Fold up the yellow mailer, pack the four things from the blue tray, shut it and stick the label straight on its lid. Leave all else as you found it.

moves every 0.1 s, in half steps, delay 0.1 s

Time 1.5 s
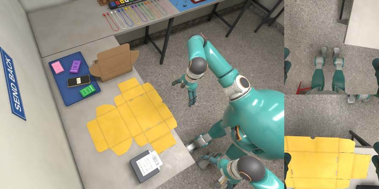C561 R564688350500600500558500418126t500425646i512574647m488574647e582657416 L589691255501600501442500581126t500575645i512426647m488426647e645644207

hold
R501492501 L500492500e497506497
R501476501499500501500e497490500 L501472501499500501500e493506498
R503458500e493480498 L503454503e491498503
R501452499499500501500e494468497 L501450501499500501500e494488505
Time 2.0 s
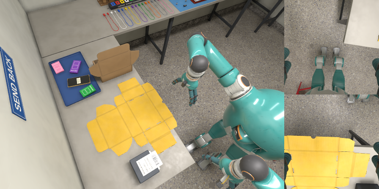C561 R564682350500600499558499419126t500425646i512574647m488574647e582655416 L590685256500600500442500581126t500575645i512426647m488426647e643644207

R500458500e499460499 L500458500e498484507
R499472499501500499500e504458502 L499476499501500499500e501488507
R497492497e501472501 L497498497503500497500e497506503
R496506498501500499500e497494500 L497508497e494516500
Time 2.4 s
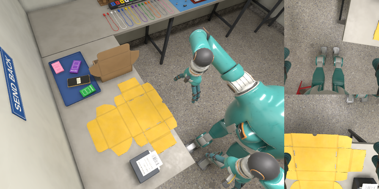C561 R564676350500600500558500418126t500425646i512574647m488574647e582647416 L590678255500600500442500582126t500575645i512426647m488426647e643642209

hold
hold
L501496501
hold
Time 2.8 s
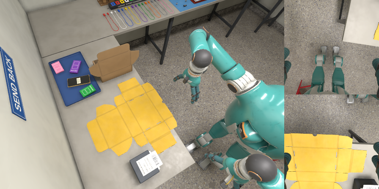C561 R563676350500600500558500418126t500425646i512574647m488574647e582648416 L589679255501600501442500582126t500575645i512426647m488426647e643643208

B500499500
B500496499
R500500500 B499492499
B498488499
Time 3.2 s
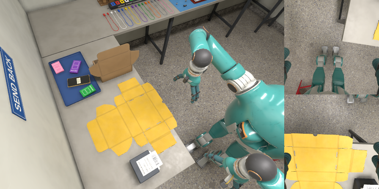C561 R563676351500600500558500418126t500425646i512574647m488574647e581648418 L589680256501600501442500582126t500575645i512426647m488426647e642643210

B498485498
B498482498
B498479498
B497477497
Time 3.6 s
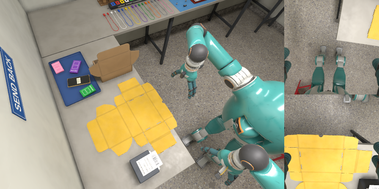C561 R559676358500600500557500418126t500425646i512574647m488574647e578648425 L585679264501600501443500582126t500575645i512426647m488426647e637643217

B497474496
B497471496
B496469497
B496467496
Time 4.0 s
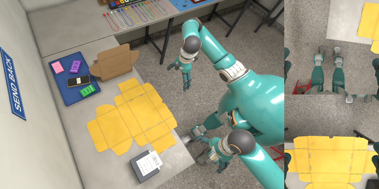C561 R554676371500600500556500417126t500425646i512574647m488574647e573648437 L578679276501600501444500583126t500575645i512426647m488426647e630643228

B496466496
B496464495
B495463495
B495461495
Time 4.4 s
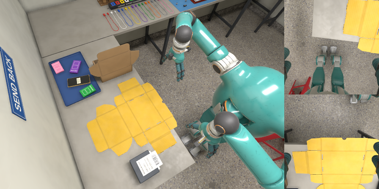C561 R547676386500600500555500417126t500425646i512574647m488574647e568648452 L570679291501600501445500583126t500575645i512426647m488426647e622643243

B495461496
B496461496
B496461495
B495461495
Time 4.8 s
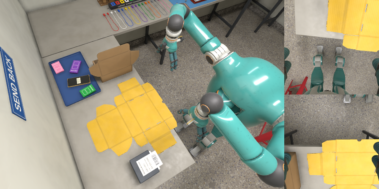C561 R540676403500600500554500416126t500425646i512574647m488574647e561648469 L562679308501600501446500584126t500575645i512426647m488426647e613643258

B495462495
B495462495
B496463496
B496465496
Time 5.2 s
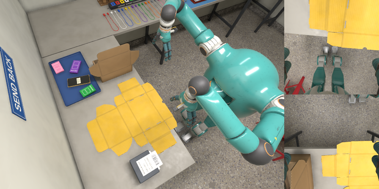C561 R534676420500600500553500415126t500425646i512574647m488574647e556648485 L554679324501600501447500585126t500575645i512426647m488426647e604643274

B496467496
B496469496
B497472496
B497474497
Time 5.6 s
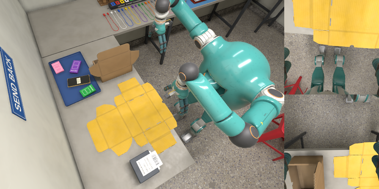C561 R528676434500600500552500414126t500425646i512574647m488574647e551648499 L547679338501600501448500586126t500575645i512426647m488426647e597643287

B497476497
B497479498
B498482498
B499485498
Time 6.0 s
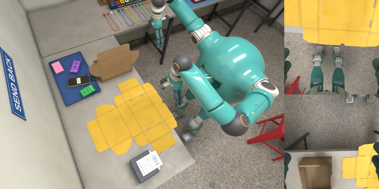C561 R525676443500600500551500414126t500425646i512574647m488574647e548648508 L543679347501600501449500586126t500575645i512426647m488426647e592643296

B499488498
B499492499
B499495500
hold
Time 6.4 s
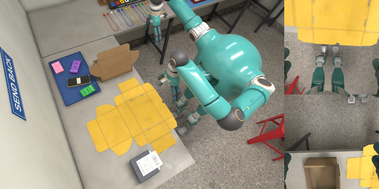C561 R523676447500600500551500414126t500425646i512574647m488574647e547648512 L541679351501600501449500586126t500575645i512426647m488426647e590643300

hold
hold
hold
hold
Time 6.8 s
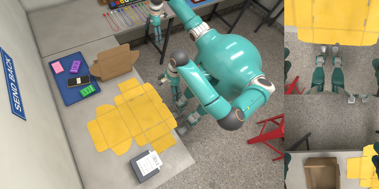C561 R523676447500600500551500414126t500425646i512574647m488574647e547648512 L541679351501600501449500586126t500575645i512426647m488426647e590643300

hold
R500502497499500499500
R502504493494498497500
R505506487490496495500
R509506483487494493500
R512508475482492490500
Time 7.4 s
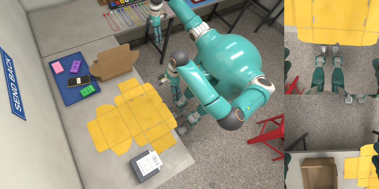C561 R524677445503600495552494415126t500425646i512574647m488574647e547649512 L541679351501600501449500586126t500575645i512426647m488426647e590643300

R514508468478490488500
R515508461472488485500
R518506455468488483500e494528505
R523502448462490483500e496532507
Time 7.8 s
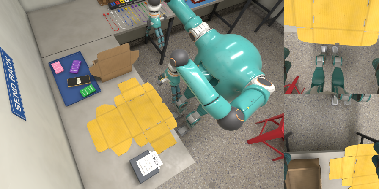C561 R528679437514596478557474422126t500425646i512574647m488574647e547653513 L541679351501600501449500586126t500575645i512426647m488426647e590643300

R523494443457490480500e497534508
R523488440453490479500
R520478434447490479500
R518468431443494477500e494538503
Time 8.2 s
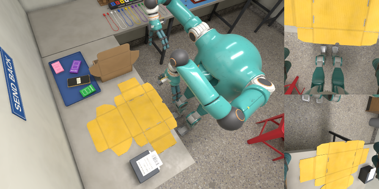C561 R533677424530581450556443440126t500425646i512574647m488574647e546659515 L541679351501600501449500586126t500575645i512426647m488426647e590643300

R513456433440498474500e491550503
R505446435439500473500
R493438438436504473500
R481432441436510470500
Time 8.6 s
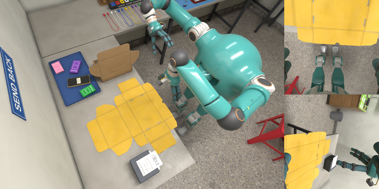C561 R536665408544545422542413474126t500425646i512574647m488574647e544669514 L541679351501600501449500586126t500575645i512426647m488426647e590643300

R468430448437516466500e486554488
R451432453440522463500e485554484
R436440458445526461500e484556483
R419456461450530456500e481558477
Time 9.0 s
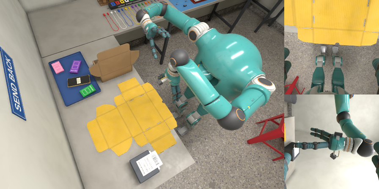C561 R527649397538494408516402513126t500425646i512574647m488574647e540680511 L541679351501600501449500586126t500575645i512426647m488426647e590643300

R408472460460534452500e481554474
R402494457470536451500e478550465
R404518453484538454500e477536467
R410528450501540466500e477510472
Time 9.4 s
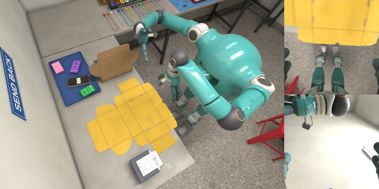C561 R507644388506461408488408538126t500425646i512574647m488574647e535690504 L541679351501600501449500586126t500575645i512426647m488426647e590643300

R421538454518542478500e478486480
R435540460529544492500e479470484
R456534465536542512500e478466482
R481514465541534535500e477466481
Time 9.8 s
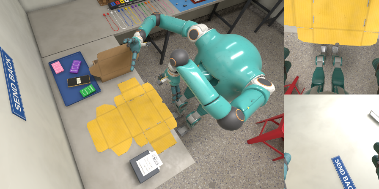C561 R490653378473475407488405529126t500425646i512574647m488574647e530686499 L541679351501600501449500586126t500575645i512426647m488426647e590643300

R500500467544526547500e477466478
R508494471544522552500e478466477
R511496473545518554500e480466475
R506502478548516548500e480466475
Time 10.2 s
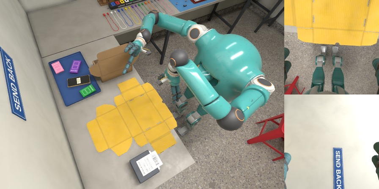C561 R489654371461493408525403497126t500425646i512574647m488574647e525679494 L541679351501600501449500586126t500575645i512426647m488426647e590643300

R496516479552514541500e478468468
R487534477557514531500e474472461
R485546478560510523500e473472454
R491554481566504520500e473472451
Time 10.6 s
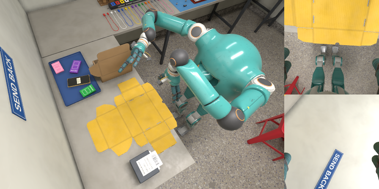C561 R488659366451516415549423458126t500425646i512574647m488574647e520673486 L541679351501600501449500586126t500575645i512426647m488426647e590643300

R499548487569498521500e476468451
R509546495569492521500
R517544501569488518500
R517546503566488509500
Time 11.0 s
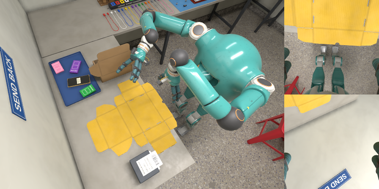C561 R488671365448547429560462430126t500425646i512574647m488574647e516665476 L541679351501600501449500586126t500575645i512426647m488426647e590643300

R514558498558492489500e484472439
R509572486543504467500e484480433
R509574478530514458500e485490429
R515568478524516458500e488496432
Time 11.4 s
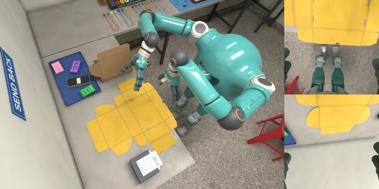C561 R491685364458577452559483421126t500425646i512574647m488574647e513661462 L541679351501600501449500586126t500575645i512426647m488426647e590643300

R519554482524516464500e492494436
R522546485522516468500e496490443
R522540488521514472500e499490449
R522532491520512478500e500494453
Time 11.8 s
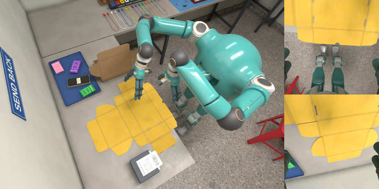C561 R496697360476592471544484412126t500425646i512574647m488574647e512659449 L541679351501600501449500586126t500575645i512426647m488426647e590643300

R520526492519510482500e501494458
R517520495516510485500e503492465
R516514496515508486500e504492472
R513510496512506489500e504494475
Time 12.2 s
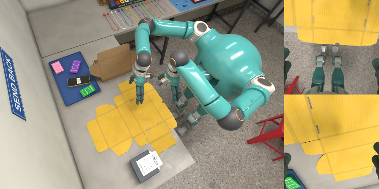C561 R500702359486598485536491407126t500425646i512574647m488574647e512658441 L541679351501600501449500586126t500575645i512426647m488426647e590643300

R510508496509506492500e502498482
R507506499506504495500e502496490
R503504500503502497500
hold
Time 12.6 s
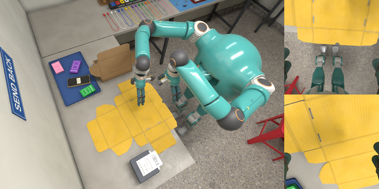C561 R503704359491599491532495405126t500425646i512574647m488574647e513657438 L541679351501600501449500586126t500575645i512426647m488426647e590643300

hold
hold
hold
R503506494t500507500i500493500m500493500 L503512500496514501500t500492500i500508500m500508500e506492497
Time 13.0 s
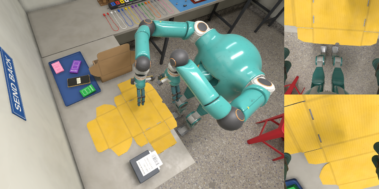C561 R503704359492599491532495405126t500425646i512574647m488574647e513657438 L541679351501600501449500586126t500575645i512426647m488426647e590643300

R505510490t500512500i500488500m500488500 L507524499491526505500t500488500i500512500m500512500e509488495
R505514487t500511500i500489500m500489500 L510528499490530507500t500489500i500511500m500511500e511482495
R502514487t500509499i500490499m500490499 L510530499490532504500t500491499i500511499m500511499e510484496
R502512487t500507500i500489500m500489500 L509528497490532504500t500493500i500511500m500511500e509490495
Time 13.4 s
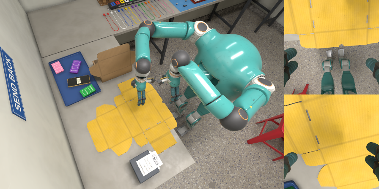C561 R503706357492599491532494405106t500438646i512560647m488560647e513658435 L543685351497600494468505595105t500562646i512440647m488440647e593640299

R502516487t500506500i500489500m500489500 L509532497490530504500t500494500i500511500m500511500e503508492
R502514487t500506500i500488500m500488500 L507530499489530505500t500494500i500512500m500512500e500510494
R505512487t500507500i500489500m500489500 L508528500489532505500t500493500i500512500m500512500
R505512487t500507500i500489500m500489500 L510528499491532505500t500493500i500512500m500512500
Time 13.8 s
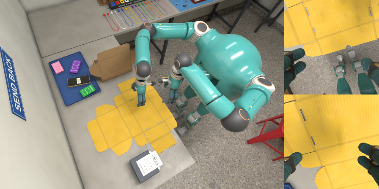C561 R504710354492599492532495405084t500446646i512547647m488547647e513660433 L545692350491599487491512599083t500554646i512454647m488454647e593641298

R505512487t500508500i500488500m500488500 L510530499491530505500t500492500i500512500m500512500
R502512487t500508500i500488500m500488500 L509530497490530504500t500491500i500505500m500505500
R502514487t500509500i500488500m500488500 L509530497490530504500t500491500i500505500m500505500
R503514489t500509500i500488500m500488500 L509530497490530504500t500491500i500504500m500504500
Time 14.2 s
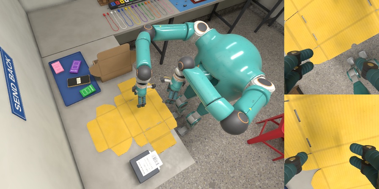C561 R505712351492599491532495405061t500455646i512533647m488533647e513661430 L547698350484597483513519597064t500544646i512463647m488463647e594644296

R505514487t500509500i500488500m500488500 L509530497489532505500t500490500
R503514486t500512500i500494500m500494500 L510530499490532507500t500495499i500506499m500506499
R503514489t500512500i500495500m500495500 L510528499491530505500t500498500i500501500m500501500
R503512489t500512500 L509528497490530504500t500495499i500504499m500504499
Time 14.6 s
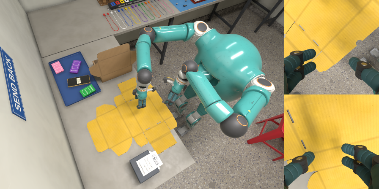C561 R506715348492599491532495405038t500468646i512523647m488523647e514663428 L549704349476595481535527590051t500536645i512468646m488468646e594647293

R503512489t500503499i500496499m500496499 L509530497490530504500t500498500i500499500m500499500
R503514486t500510496i500491497m500491497 L509530497490530504500
R503514486t500503499i500498499m500498499 L510530496489532505500
R502514487t500510498i500495499m500495499 L510530496490532507500
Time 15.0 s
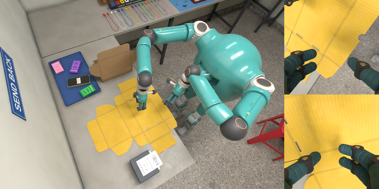C561 R506718346492599492532495405022t500478644i512517645m488517645e515664425 L550711348468593479553535577049t500534645i512468646m488468646e595650291

R503512489t500499502i500504502m500504502 L510530499491530505500
R505512487t500501500i500500501m500500501 L509530497490530504500
R503512489t500497502i500504501m500504501 L509528497490530504500e506524489
R503514489t500499501 L509528497490530504500
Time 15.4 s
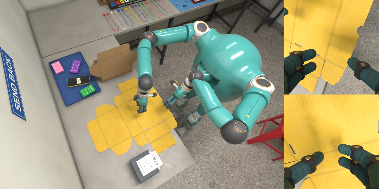C561 R507721343492599491532495405022t500479645i512518646m488518646e515666423 L552717348460590481568543560049t500534645i512468646m488468646e597654289

R503514489 L509528497490530504500
R503508492 L506518497494518503500
R500502497 L503506500499506501500
L500500500
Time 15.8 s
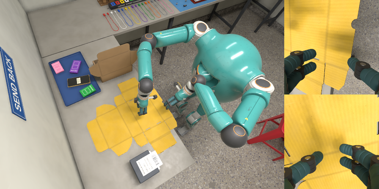C561 R508723341492599491532495405026t500478646i512521647m488521647e516667421 L553721348456588483575546548049t500534645i512468646m488468646e598657287

hold
hold
hold
R503526500 L498524510
R504552499 L495550521
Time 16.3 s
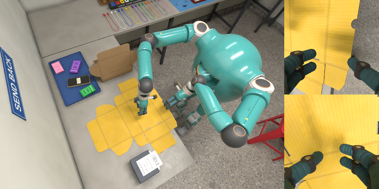C561 R508724341491599491532494405026t500478646i512521647m488521647e516668421 L553723348456588483574547548049t500534645i512468646m488468646e598658288

R506566500 L495562527
R504556499 L495558527
R506536500 L498560527
L498554524
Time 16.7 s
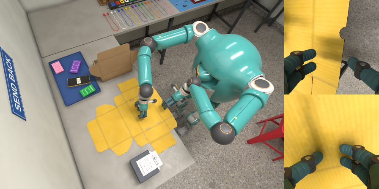C561 R509735341491599491532495405026t500478645i512521647m488521647e516674421 L552736354456588483574547548049t500534645i512468646m488468646e591668293

L498534516
L498512504
hold
hold
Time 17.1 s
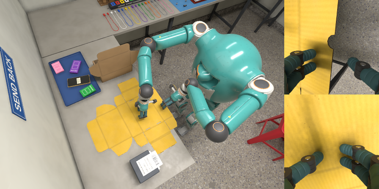C561 R509736341491599492532495405025t500478645i512521647m488521647e516674421 L552741356456588483574547548049t500534645i512468646m488468646e590671295

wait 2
R501508499
R501512499
R500514500t500499501
R500516500
R500516506
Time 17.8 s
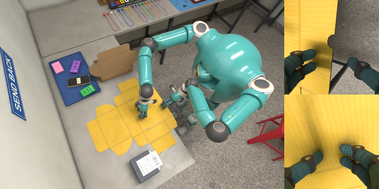C561 R508736341491599492532495405025t500478645i512521647m488521647e516674420 L552740356456588483574547548049t500534645i512468646m488468646e590671295

R497518517
R493518528
R492518535
R490518539t500493502
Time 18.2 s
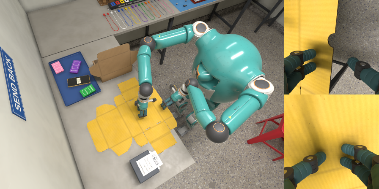C561 R508736345491599490532494405022t500483644i512524647m488521647e515675425 L552740356456588483574547548049t500534645i512468646m488468646e590671294

R489518541t500491503
R490518534t500490503i500496500
Rt500489503i500495500
Rt500488504
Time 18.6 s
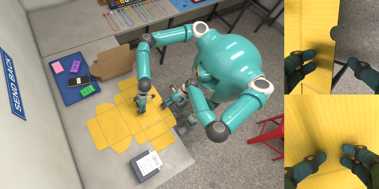C561 R506736350492599490532493405022t500483644i512523647m488521647e513675430 L552740356456588483574547548049t500534645i512468646m488468646e590671295

Rt500487504i500494500
Rt500486504
R497522511t500485504
R497528511i500495499
R497534511t500485504
R497538511t500484504
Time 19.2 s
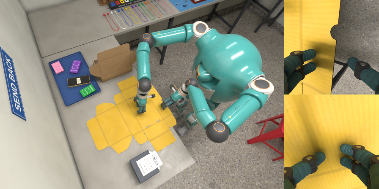C561 R507736349491599490532493405022t500481644i512521647m488521647e513675430 L552740356456588483574547548049t500534645i512468646m488468646e590671295

R495540513t500483504
R494542520t500482504
R491542525i500497500
R491542531t500481505
